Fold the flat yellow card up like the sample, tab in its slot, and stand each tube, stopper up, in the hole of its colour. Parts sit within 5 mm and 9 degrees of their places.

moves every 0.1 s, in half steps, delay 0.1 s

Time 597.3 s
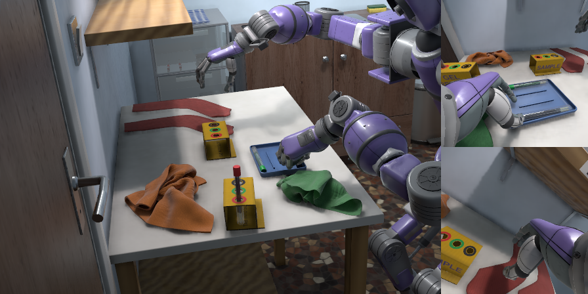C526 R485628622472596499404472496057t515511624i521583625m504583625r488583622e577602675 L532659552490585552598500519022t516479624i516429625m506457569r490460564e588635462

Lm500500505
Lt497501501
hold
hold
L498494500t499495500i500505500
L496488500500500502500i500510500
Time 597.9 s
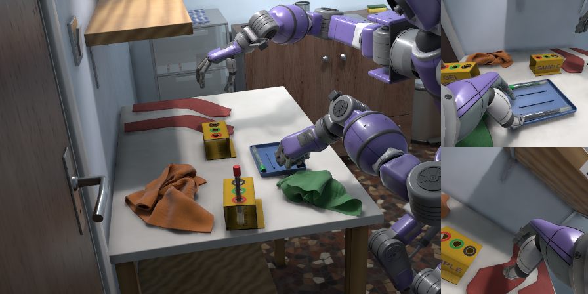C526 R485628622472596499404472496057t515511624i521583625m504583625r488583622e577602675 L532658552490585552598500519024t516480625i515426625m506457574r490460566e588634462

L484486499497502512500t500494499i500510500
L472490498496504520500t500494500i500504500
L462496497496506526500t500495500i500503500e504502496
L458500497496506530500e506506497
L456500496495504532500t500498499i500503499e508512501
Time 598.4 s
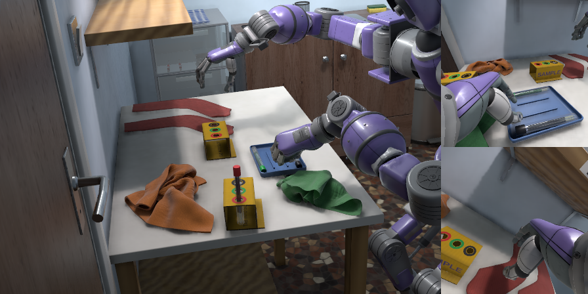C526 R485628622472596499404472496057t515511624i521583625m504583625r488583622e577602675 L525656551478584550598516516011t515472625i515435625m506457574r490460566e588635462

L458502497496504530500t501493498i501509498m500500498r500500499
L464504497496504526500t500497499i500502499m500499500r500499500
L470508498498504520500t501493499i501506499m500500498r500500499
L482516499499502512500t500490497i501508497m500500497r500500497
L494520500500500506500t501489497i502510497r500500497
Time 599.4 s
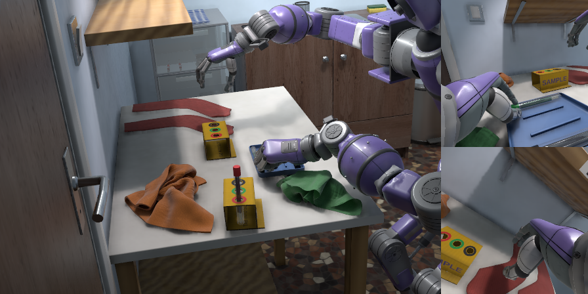C526 R485628622472596499404472496057t515511624i521583625m504583625r488583622e577601675 L515660551460578549591540511002t516466624i516440624m506456573r490460566e592641463

Lt499506501m500500501
Lt499507501i498494501
Lt498507501
Lt497508502i500502500
Lt496508502i500504499
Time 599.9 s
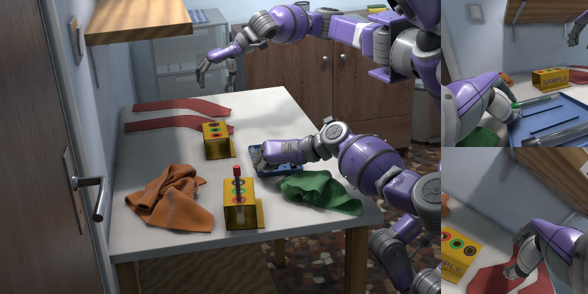C526 R485628622472596499404472496057t515511624i521583625m504583625r488583622e577601675 L515660550460578549591540511007t517466623i514433626m506456574r490460566e592641463

Lt497505501i501505499
L500504502t498503501
L500498502
L498494500500500496500t499498500i501506499m500500499r500500499
L494490500501500492500t499502501i500501500m499500500r500501500
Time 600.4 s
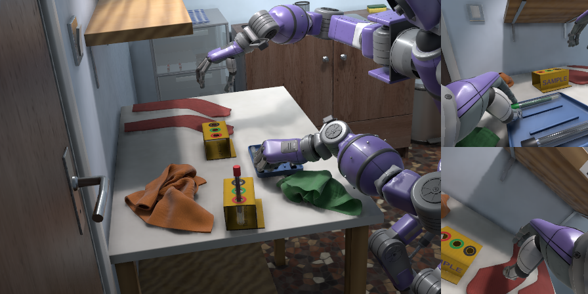C526 R485628622472596499404472496057t515511624i521583625m504583625r488583622e577601675 L515660551461578549591539511006t516468624i516437625m506456574r490460566e591640463

L490488499501500486500t499501500m500500501r500500501e480470496
L488488499501502484500m500500501r500500501e478464498
L490492499501502484500e482470499
L490494499503500486500
L494498500501500490500
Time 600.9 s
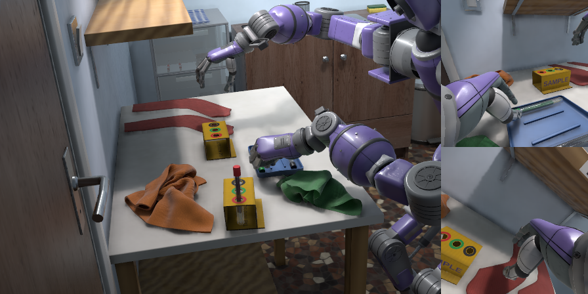C526 R485628622472596499404472496057t515511624i521583625m504583625r488583622e577602675 L512657550471582550596527511007t515469624i516438625m506456575r490460566e586633463

hold
hold
L502506500
L504510500
L504514500
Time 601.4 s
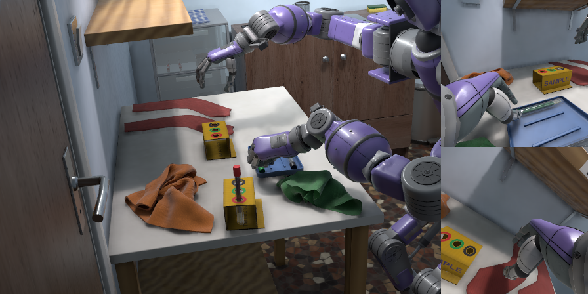C526 R485628622472596499404472496057t515511624i521583625m504583625r488583622e577602675 L512658550474582550596524511007t515469624i516438625m506456575r490460566e586633463

L502514500
L500510498
hold
hold
L500504500i499499500
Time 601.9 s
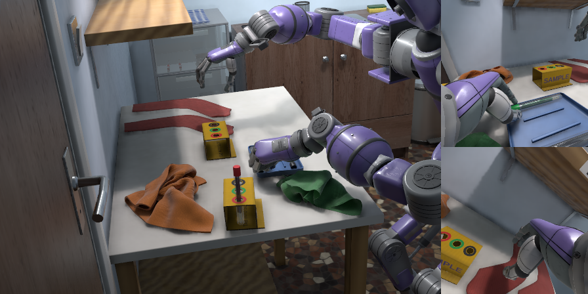C526 R485628623472596499404472496057t515511624i521583625m504583625r488583622e577602675 L513660550474582550596524511007t515469624i516438625m506456575r490460566e587634463

hold
Lt500497500i500502500
Lt500495500i500504500
Li500505500
Lt500496500i500505500
Lt500501500i501506500
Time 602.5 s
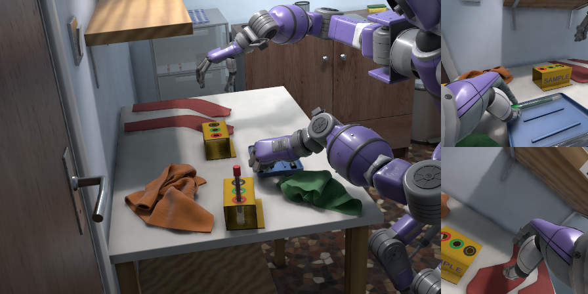C526 R485628622472596499404472496057t515511624i521583625m504583625r488583622e577602675 L513660550473582550596525511002t515465624i515440626m506456575r490460566e587634463

Lt500501500i501507500
Li501508499
Lt500495499i501507498m500500499r500500499
Lt501491498i502510496m500500498r500500498
L502504500t501490497i501508496m500500497r500500497
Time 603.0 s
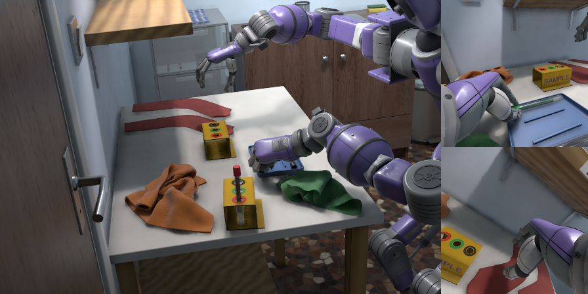C526 R485628622472596499404472496057t515511624i521583625m504583625r488583622e577602675 L513659550473582550596525511001t515466625i516444627m506456574r490460566e587634463

L504500500t500490498i501510497m500500497r500500497
L506496500m500500497r500500497
L510494501m500500497r500499498
L512494503r500499498
L514496503t501492497i502510496m500500497r500499498
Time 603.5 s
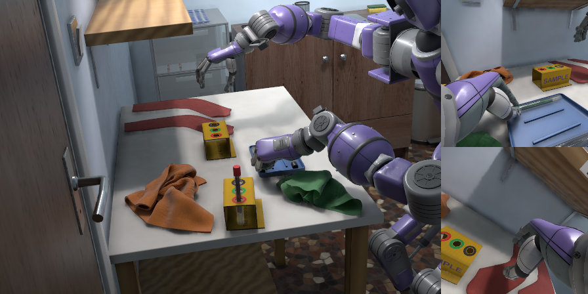C526 R485628622472596499404472496057t515511624i521583625m504583625r488583622e577602675 L514658550474582550596524511000t515462624i516446626m506456570r490459562e587634463

Li501507498m500500497r500499497
Li501506498
hold
hold
hold
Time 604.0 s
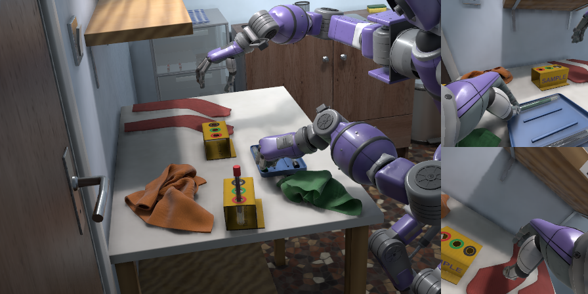C526 R485628622472596499404472496057t515511624i521583625m504583625r488583622e577602675 L516658550474582550596524511000t515460623i517449625m506456566r490458559e588634462

Lm500500501r500500501
L500500500500500496500t501496499i501504498
L502500500503500490500t500501500i500497500m500500504r500501504
L502498500503500486500t500507501i499490501m500500506r500501505
L502496500501498482500t500509501i498488501m500500506r500501505e486476501
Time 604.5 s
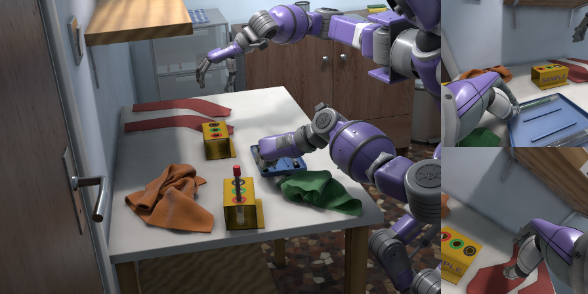C526 R485628622472596499404472496057t515511624i521583625m504583625r488583622e577602675 L516658551479583551598518511000t515462624i517446625m506456570r490459562e587633462

L500496500502498480500m500500504r500501504
L500496500502500480500i499495500
L502496500501500482500
L500496500501498486500
L500500500501500492500
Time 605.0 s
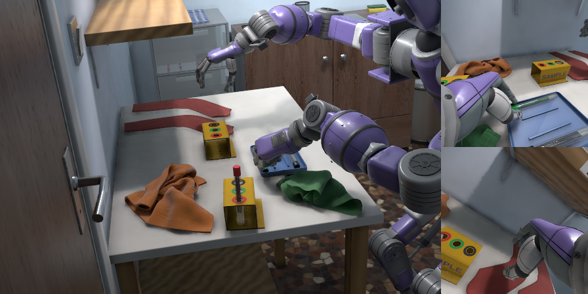C526 R485628622472596499404472496057t515511624i521583625m504583625r488583622e577602675 L517657551492585552599502513008t515469624i515437626m506456574r490460566e583628463

L500504500
L500508500
L500512500
L500510500
hold
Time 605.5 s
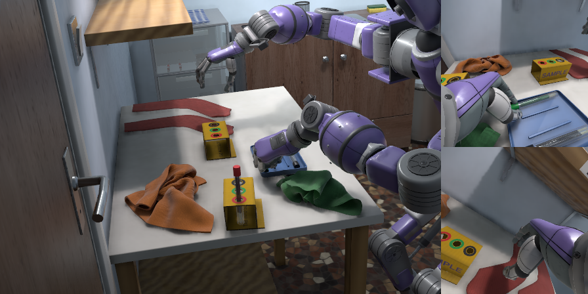C526 R485628622472596499404472496057t515511624i521583625m504583625r488583622e577602675 L517659551493585552599501512008t515469624i515438625m506456574r490460566e583629464

hold
L516500501
L530494502
L526486504
L514482503e498486496
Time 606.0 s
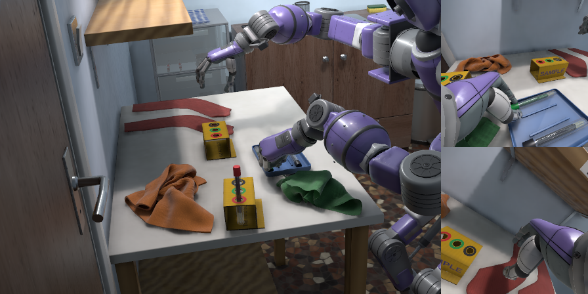C526 R485628622472596499404472496057t515511624i521583625m504583625r488583622e577602675 L521657551493585552599501512008t515469624i515437626m506456574r490460566e584629463

L506488500
hold
hold
hold
hold
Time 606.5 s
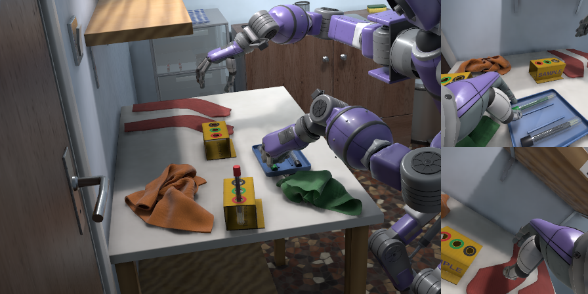C526 R485628622472596499404472496057t515511624i521583625m504583625r488583622e577601675 L522656551493585552599500512008t515469624i515437626m506456574r490460566e584627462

hold
L498498500
hold
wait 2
L498502502500492500500
L494504503500486500500
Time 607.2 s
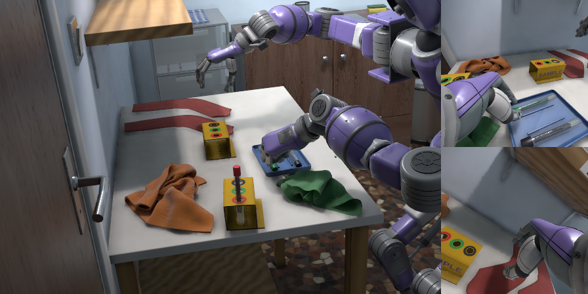C526 R485628622472596499404472496057t515511624i521583625m504583625r488583622e577601675 L522655551493585552599500513008t515469624i515437626m506456574r490460566e584627463

L494510503500488500500
L496516502500494500500
L498520500
L500520500
L500518500
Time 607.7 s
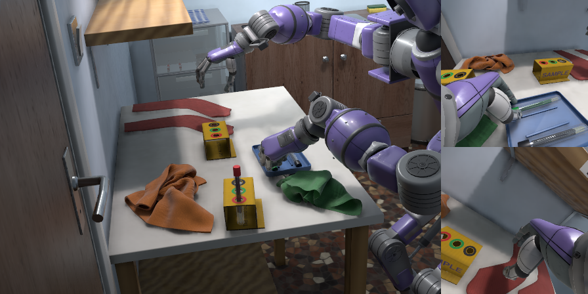C526 R485628622472596499404472496057t515511624i521583625m504583625r488583622e577601675 L520659552489585552598500520008t515469624i515437626m506456574r490460566e584630464

L500514500
hold
Lt499501500
hold
Lt498501500
Lt498498500i500503500
Lt499496500i501505500
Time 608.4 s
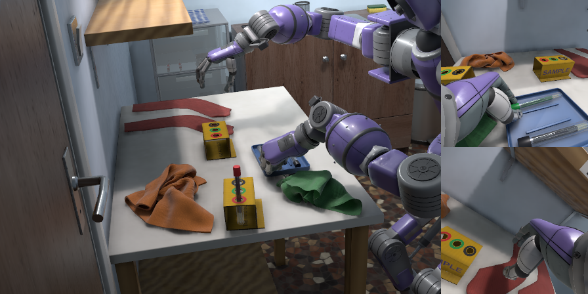C526 R485628622472596499404472496057t515511624i521583625m504583625r488583622e577601675 L520661552489585552598500520007t516469624i515437626m506456574r490460566e584631464

L500504500i500506500
Lt499498500
Lt500494498i501507497r500500499
Lt500488496i502512495m500500497r500500497
Lt501482494i503516493
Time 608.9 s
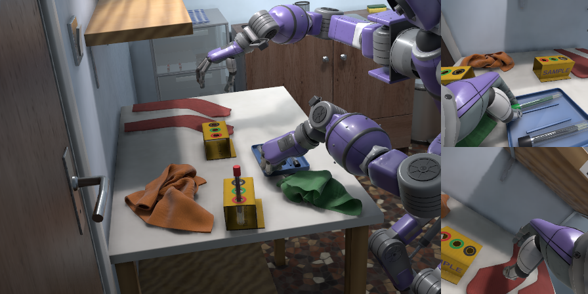C526 R485628622472596499404472496057t515511624i521583625m504583625r488583622e577601675 L520661552489585552598500520004t516468624i516441625m506456574r490460566e584631464

L500498500m500500497r500500497
L500490500m500500497r500500497
L500474498m500500497
L499460494496500500500m500500497r500500497e488468497
L496450482486500499500e482448495
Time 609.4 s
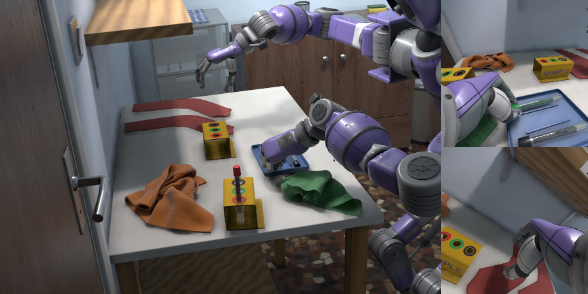C526 R485628622472596499404472496057t515511624i521583625m504583625r488583622e577601675 L520657551489585551598500520003t515467624i516442625m506456569r490460561e583628464

L492444471476502498500t502483494m500500497r500499497
L489440459468504495500
L488442453464504495500
L488444451462504495500m500500497r500499498
L488444453460504495500
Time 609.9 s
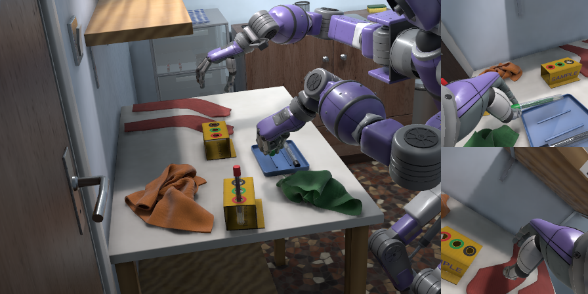C526 R485628622472596499404472496057t515511624i521583625m504583625r488583622e577601675 L518643541493596528598502517003t515466624i516442625m507456566r490459558e578610464

L488444457460504497500
L487448461460504497500m500499498r500499499e486434519
L487452463460504495500e488432523
L489452465460504495500
L489454469462504497500
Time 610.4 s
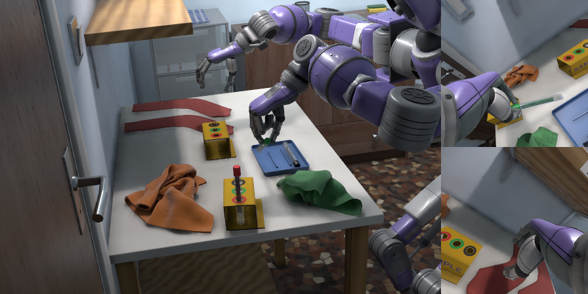C526 R485628622472596499404472496057t515511624i521583625m504583625r488583622e577601675 L515629528497600492599504512003t515466624i516442625m507455562r490457556e575593469

L486458471460504497500
L486462473460502497500
L488464475462502497500
L488468477462504497500
L486470475462504495500
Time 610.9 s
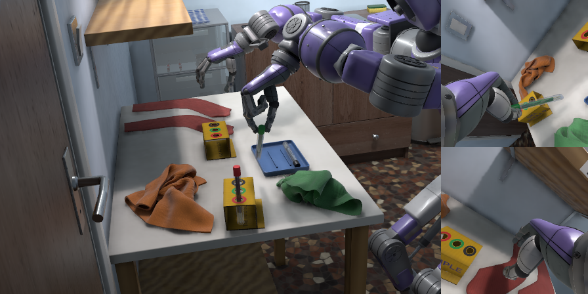C526 R485628623472596499404472496057t515511624i521583625m504583625r488583622e577601675 L512618519500591458600504508003t515466624i516442625m507455562r490457556e573582477

L484478475460504495500
L482484474460504497500e496472530
L480492472460504497500
L478496472462504497500
L468506473466504497500
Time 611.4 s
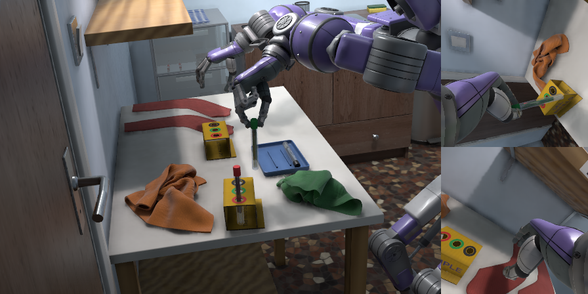C526 R485628623472596499404472496057t515511624i521583625m504583625r488583622e577601675 L507612511501569428600501503003t515466624i516442625m507455562r490457556e572576484

L458512476470504498500
L459514483478502498500t503483494i502514495
L467512489488502499500
L480506494
hold
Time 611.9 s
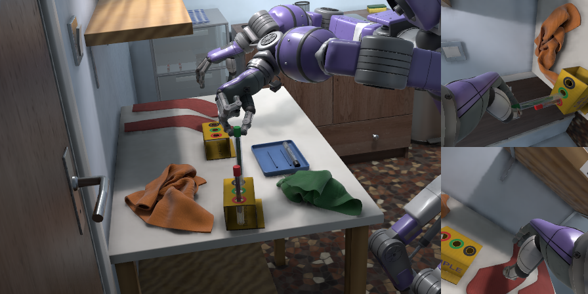C526 R485628623472596499404472496057t515511624i521583625m504583625r488583622e577601675 L498615505501553415600500501003t516466624i516442625m507455562r490457556e569579489

hold
hold
L500504500
L500508502502500498500
L500510502
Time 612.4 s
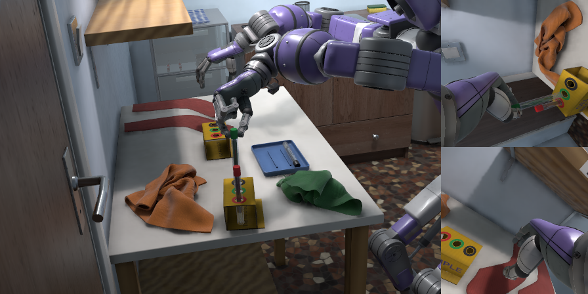C526 R485628622472596499404472496057t515511624i521583625m504583625r488583622e577601675 L497615505500553415600500500003t516466624i516441625m507455562r490457556e569579489

L500508502502500498500
hold
L502502500
hold
hold
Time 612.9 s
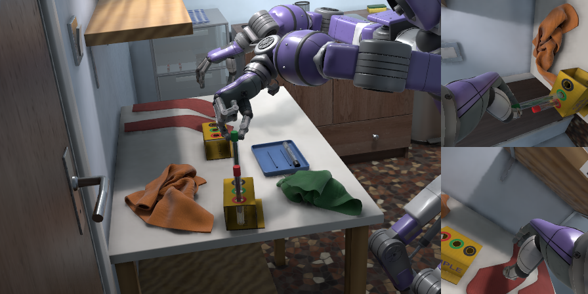C526 R485628622472596499404472496057t515511624i521583625m504583625r488583622e577601675 L497616506501554416600499500003t516466624i516441625m507455562r490457556e568580489

L498500498
hold
L500502498
L500504498
L500504498
L500506500
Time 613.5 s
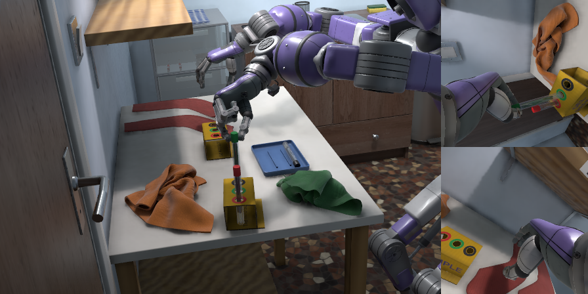C526 R485628622472596499404472496057t515511624i521583625m504583625r488583622e577601675 L497617505501554416600499501003t516466624i516441625m507455562r490457556e568580488

L500506500
L500506500
hold
hold
hold
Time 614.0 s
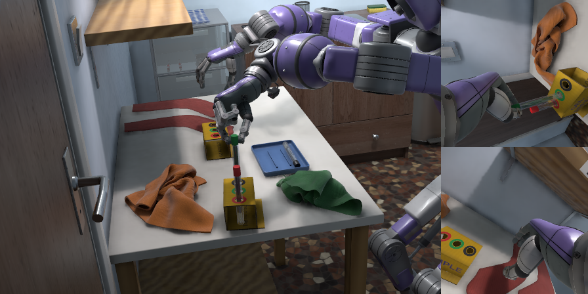C526 R485628622472596499404472496057t515511624i521583625m504583625r488583622e577601675 L497618505501554416600499501003t516466624i516441625m507455562r490457556e568581488

L500512502e500500502
L500526502e496506506
L500538504498500500500
L502544504
L502544502
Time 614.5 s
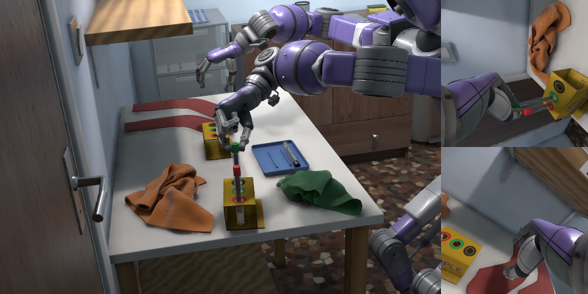C526 R485628622472596499404472496057t515511624i521583625m504583625r488583622e577601675 L497625506501554416600499501003t516466624i516441625m507455562r490457556e567584489

L500540502498500502500
L500528502
L500516500500500500500
L500508498
hold
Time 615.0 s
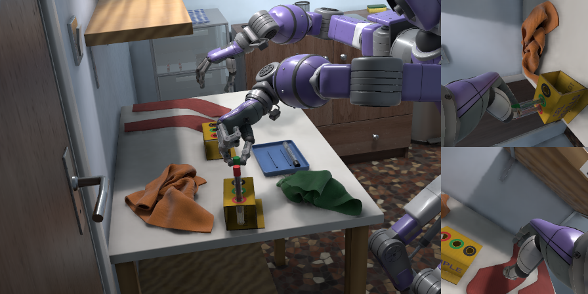C526 R485628622472596499404472496057t515511624i521583625m504583625r488583622e577601675 L497632506501553415600499501003t516466624i516441625m507455562r490457556e566588489

L500500500
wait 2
Lt502487496i502511496
Lt501496499i501504499
Lt500501500i500499500
Lt500501500i500499500
Lt500502500i499498500
Lt500502500i499498500
Lt500506500i499494500m500500502r500501502
Lr500501505
Lm500501507r500501506
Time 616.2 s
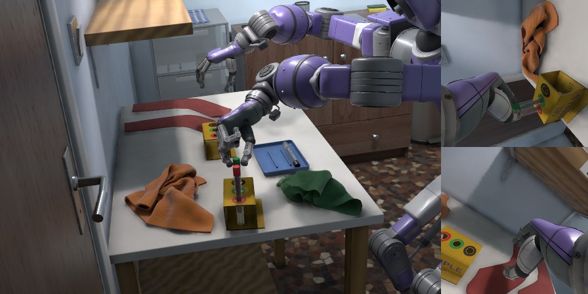C526 R485628622472596499404472496057t515511624i521583625m504583625r488583622e577601675 L497632506501553415600499501011t516471624i515436626m507455563r490458557e566588489

Lt499501500i500498500m500503506r500501506
Lm500501507r500501505
L500494502m499499504r500501504
L500488506m499499504
L501474512502500500500
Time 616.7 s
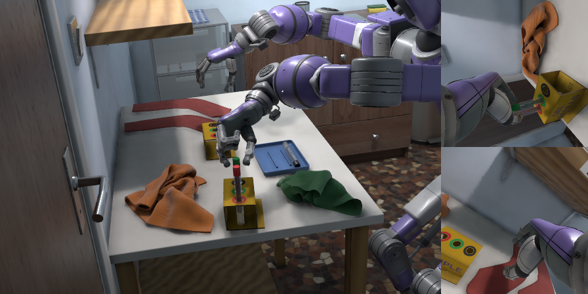C526 R485628622472596499404472496057t515511624i521583625m504583625r488583622e577601675 L497631506501553415600499501014t515473624i515432626m506456571r490460565e566587490

L504460520504500500500m500500502r500500501
L514458529516498501500e506472504
L525468538530498502500m500500501
L538478547544496504500
L548488550554496504500
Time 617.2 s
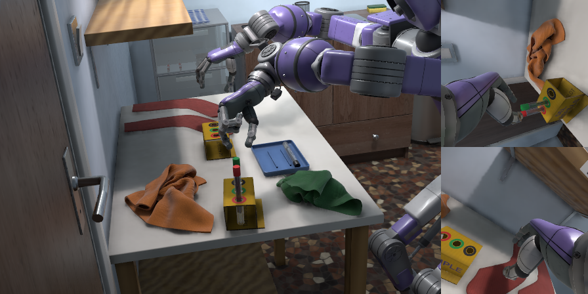C526 R485628623472596499404472496057t515511624i521583625m504583625r488583622e577602675 L501623514501566425600500502014t515473624i515432626m506457574r490460566e568582488

L552494552560494505500
L554498551562494505500
L554512553562494505500e514534451
L554528553562494505500e514544453
L554546551562494505500e516562451
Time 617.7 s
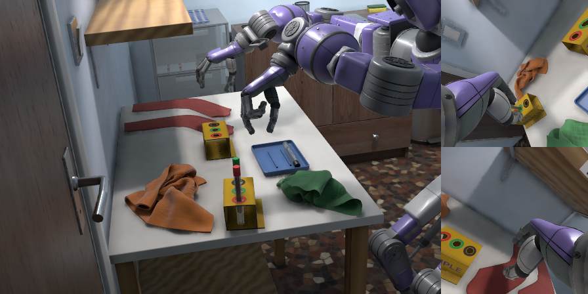C526 R485628622472596499404472496057t515511624i521583625m504583625r488583622e577602675 L515624530499596471600503507014t515473624i515432626m506457574r490460566e571590476

L552558550562496503500e520578450
L552566550562496503500
L554568551562496505500
L554568551560494505500
L546560546554496504500
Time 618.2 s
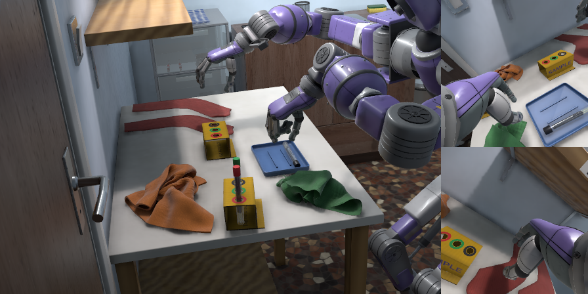C526 R485628622472596499404472496057t515511624i521583625m504583625r488583622e577601675 L530641546494596527599502513014t515473624i515432626m506457574r490460566e579614464

L537548535542498503500
L524532522528498502500e527548486
L511516511514498499500e513520493
L504504504
L500500500500500500500
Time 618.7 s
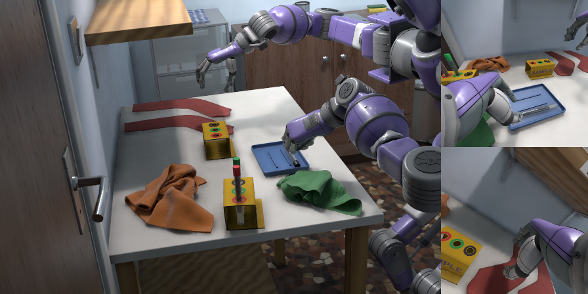C526 R485628623472596499404472496057t515511624i521583625m504583625r488583622e577602675 L537649554492585552599500516014t515473624i515432626m506457574r490460566e585626461

L500500500
hold
L500502500t500497500i500503500
L494516500500504500500t500496499i500505499
L490530499500506500500t501488497i502512497m500500498r500500498
L490538499500506500500t500499500i500503500m500500501r499500500
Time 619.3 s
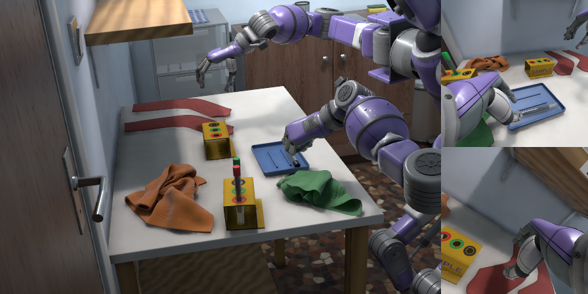C526 R485628622472596499404472496057t515511624i521583625m504583625r488583622e577602675 L536652554493585553599500514007t515469623i516438625m506457574r490460566e586628461

L494538501500506500500t501493498i501507498m500500499r500500498
L496532500t500505502i499495502m500500501r500500501
L500524500i499496501
L500520500t499505502
L500516500
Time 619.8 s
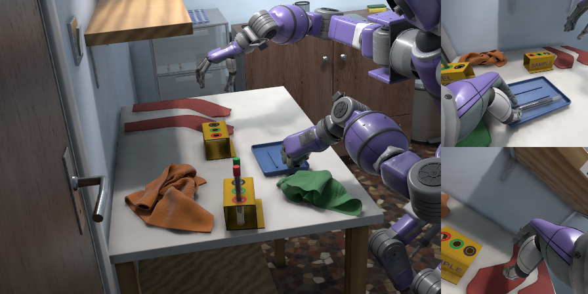C526 R485628622472596499404472496057t515511624i521583625m504583625r488583622e577602675 L535660554494585553599500511008t515470624i515437625m506457574r490460566e588633461

hold
L500504500
hold
Lt499501500
Lt499496500i500503500
Lt499494500i501505500
Li501506500
Lt499494500i501506500
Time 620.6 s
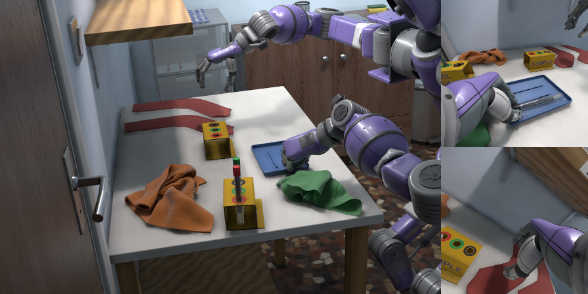C526 R485628622472596499404472496057t515511624i521583625m504583625r488583622e577602675 L535661554494585553599500511005t516467625i516439626m506457574r490460566e588633461

Lt499495498i501505498
Lt499488496i501511496m500500498r500500498
Lt500482493i502516493m500500497r500500497
Lt500482493i502516493
L500502500t500482494i503517494m500500497r500500497
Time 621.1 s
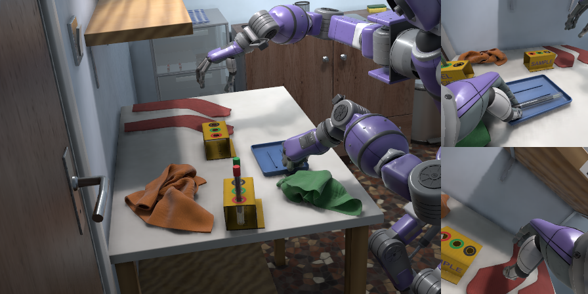C526 R485628623472596499404472496057t515511624i521583625m504583625r488583622e577602675 L535661554494585553599500511002t517466624i516441625m506456572r490460564e588633461

L500498500i503517494m500500497r500500497
L500490500m500500497e494486498
L498474498498500500500t500485495i502515495m500500497r500500497
L499458494496500500500t500490497i501510497m500500497
L493448485486502499500t500492498i501508498m500500497r500499497
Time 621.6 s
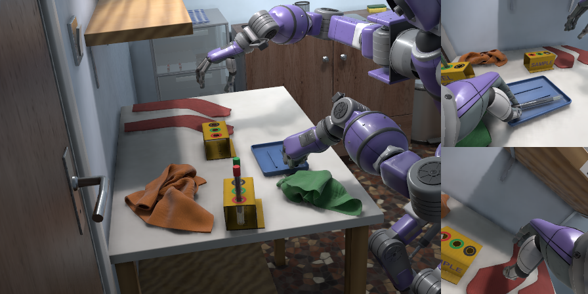C526 R485628622472596499404472496057t515511624i521583625m504583625r488583622e577602675 L535657553494585552599500511002t516465624i516440626m506456568r490460560e587629460

L488444473476502498500m500500497
L483442462470502498500t501492498m500500497
L481442458464502499500m500499498r500499499
L480440456462502499500e477416510
L479444460460502497500
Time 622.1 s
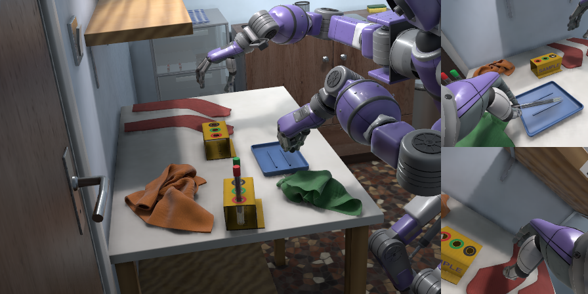C526 R485628622472596499404472496057t515511624i521583625m504583625r488583622e577602675 L531643544496596529600502509003t516466625i515440626m506456564r490458557e580610461

L479446462460502497500
L481448466462502497500
L479448468460502499500
L478452472460502499500t501491497i502510497r500499500
L480456474462502497500i502509497
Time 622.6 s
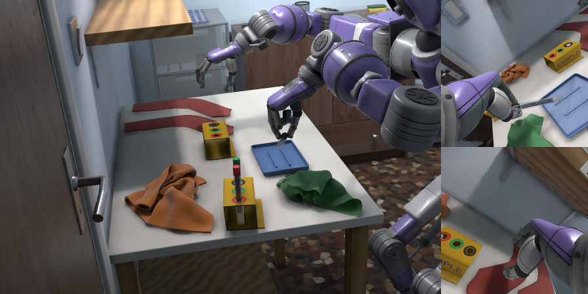C526 R485628622472596499404472496057t515511624i521583625m504583625r488583622e577602675 L525628533498600492600502507003t516466625i515440626m506455564r490458557e575593468

L480458476462502497500
L480460478460502499500t501492498i501509497e493438538
L478464480460502499500t501491498i501510497e501428536
L474466480460502499500t501492498i501509497e501436540
L472472480462502499500t501490497
